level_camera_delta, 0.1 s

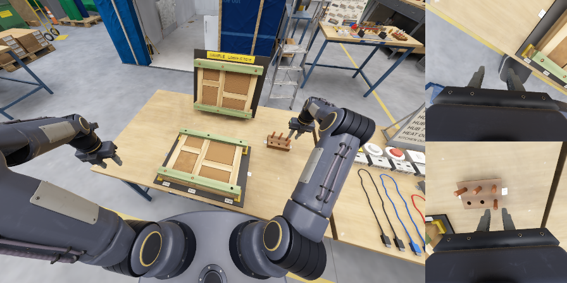R 464 649 531, 0 100 0, 97 0 -26, 25. L -421 541 294, 0 100 0, 98 0 20, 51. Base. Head 0 53. Camera 773, 0 80 61, 100 0 0

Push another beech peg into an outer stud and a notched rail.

R498500501 L500500500500500500500 B500500500
